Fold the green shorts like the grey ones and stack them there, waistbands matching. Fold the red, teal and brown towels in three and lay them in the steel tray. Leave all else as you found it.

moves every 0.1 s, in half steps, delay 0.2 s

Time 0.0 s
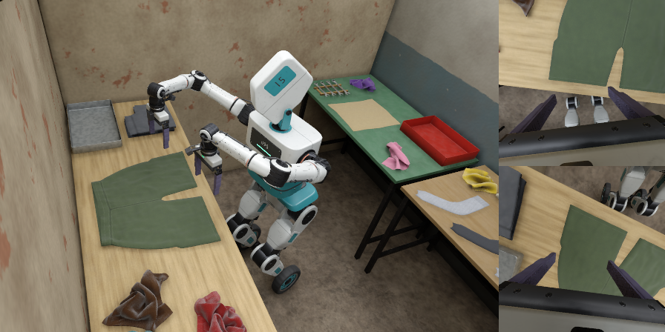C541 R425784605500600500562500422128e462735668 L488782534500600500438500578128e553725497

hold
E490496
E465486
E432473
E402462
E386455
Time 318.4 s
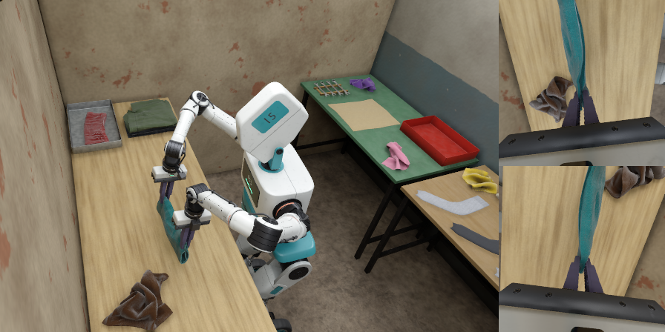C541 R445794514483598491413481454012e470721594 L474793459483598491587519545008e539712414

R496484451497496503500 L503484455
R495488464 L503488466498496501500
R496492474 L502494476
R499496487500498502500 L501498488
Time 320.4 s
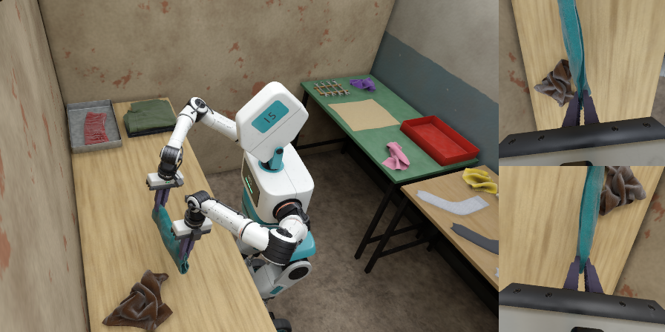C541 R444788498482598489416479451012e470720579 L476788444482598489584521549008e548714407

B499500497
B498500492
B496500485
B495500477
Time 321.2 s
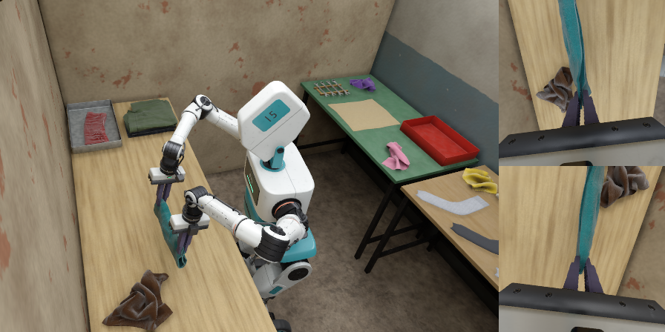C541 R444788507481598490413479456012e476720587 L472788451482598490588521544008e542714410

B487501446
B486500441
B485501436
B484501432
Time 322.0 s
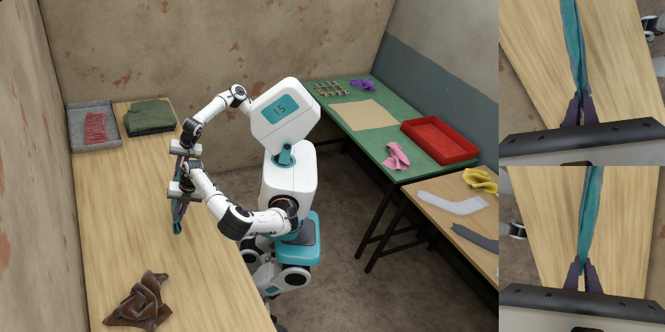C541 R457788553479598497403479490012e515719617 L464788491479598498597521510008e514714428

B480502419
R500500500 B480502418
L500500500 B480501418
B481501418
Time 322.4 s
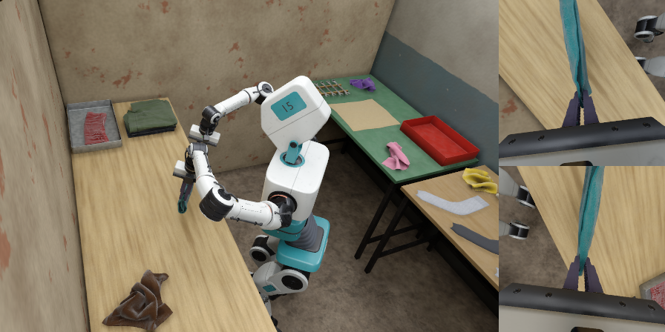C541 R475788581479598503403479514012e547720628 L466788519479598503597521486007e500714445

R500500500500502500500 B481501419
B481502421
B481502424
B482501426
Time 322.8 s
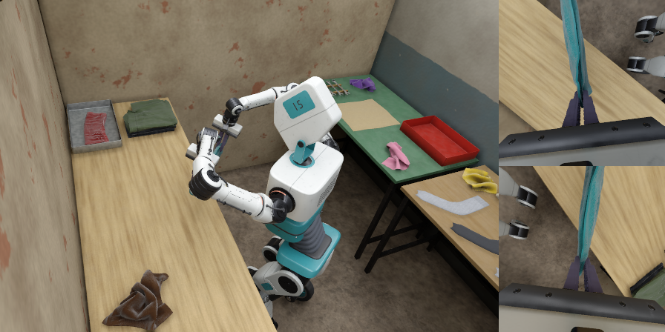C541 R501788604480598508410479538011e581720632 L476788547480598508590521462007e490714467

B484501429
B485501433
L498500499 B485501438
B486501443
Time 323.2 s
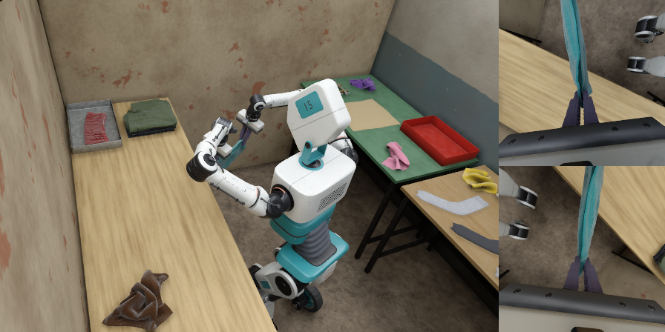C541 R528788619482598512421479558011e613720627 L491788568483598512579521443007e486714487

B487500448
R498500499 B489500454
B490500460
L498500499 B492501466
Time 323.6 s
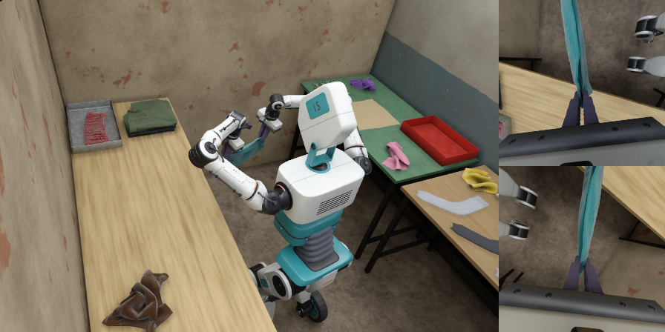C541 R551788625485598515433479571011e636720619 L505787583485598515567521429007e486714504

B494500473
R497500501 L498500499 B495500480
B497500487
R498500499500500500500 L499500497 B499500493
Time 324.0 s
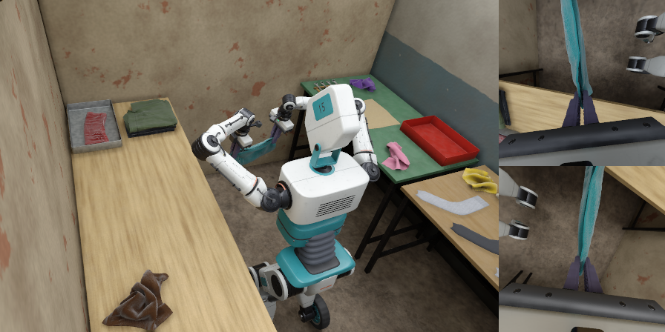C541 R565788627487598517441479578011e649720612 L515787590487598517559521422007e487714513

B502500498
B507500501
B515500501
B522500500
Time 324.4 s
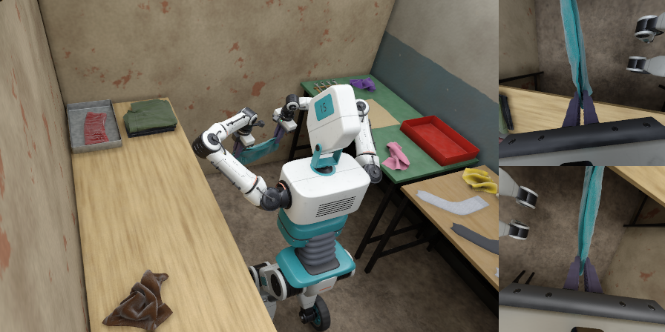C541 R568788628487598517443479579011e651720610 L517787592487598517557521421007e488714516

B529500500
B535500500
B541500500
B546500500
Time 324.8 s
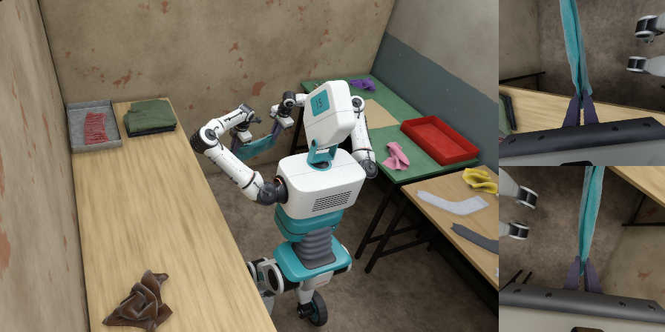C541 R564788636487598517443479579011e648720619 L514787600487598517557521421007e484714524

B552500500
B556500500
B560500500
B564500500
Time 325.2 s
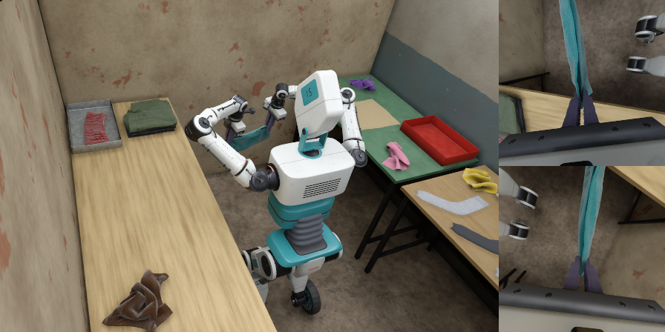C541 R557788652487598517443479579011e640720637 L507787615487598517557521421007e476714542

B566500500
B568500500
B570500500
B571500500
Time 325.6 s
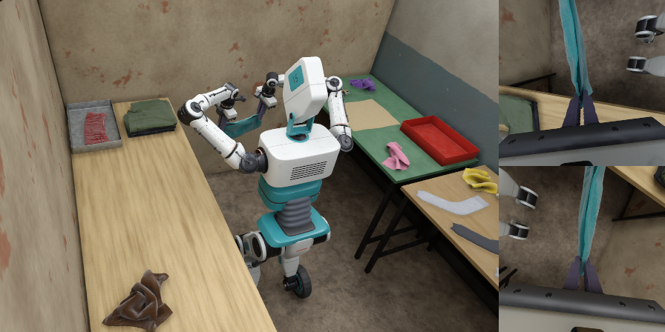C541 R545788681487598517443479579011e629720663 L495788644487598517557521421007e465714568

B570500500
B570500500
B568500500
B566500500
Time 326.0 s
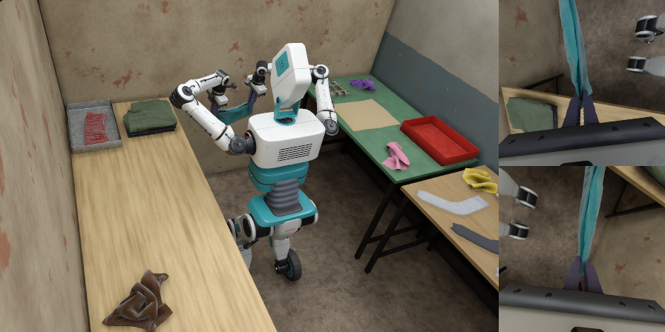C541 R533788710487598517443479579011e617720692 L483788673487598517557521421007e453714597

B564500500
B560500500
B556500500
B552500500
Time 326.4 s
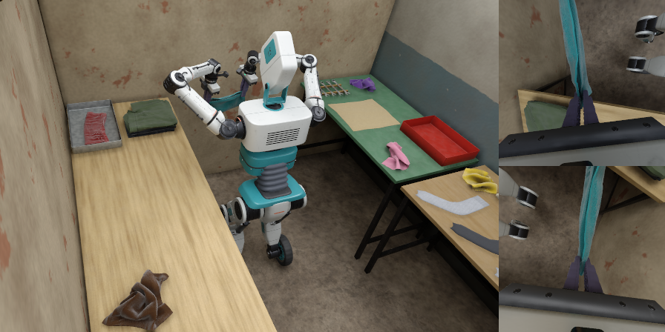C541 R522788737487598517443479579011e605720719 L471788701487598517557521421007e441714625

B547500500
B541500500
B534500500
B528500500
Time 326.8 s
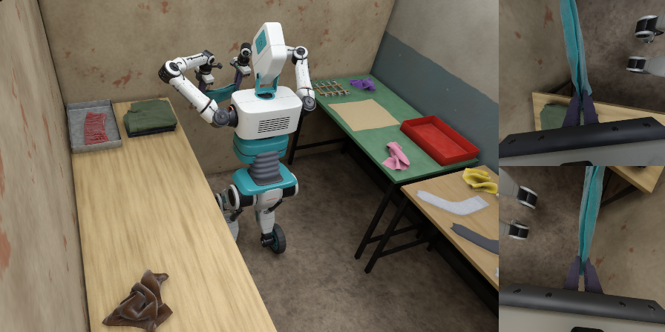C541 R512788759487598517443479579011e596720741 L462788722487598517558521421007e432714646

B522500500
B515500500
B508500500
B503500501
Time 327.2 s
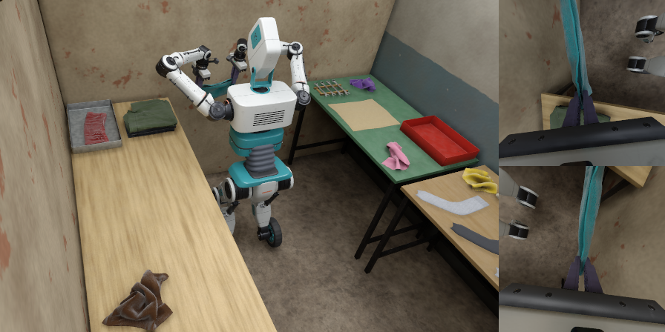C541 R508788770487598517443479579011e591720753 L457788733487598517558521421007e427714658

B502500506
B504500514
B508500522
R498500499 B511500529
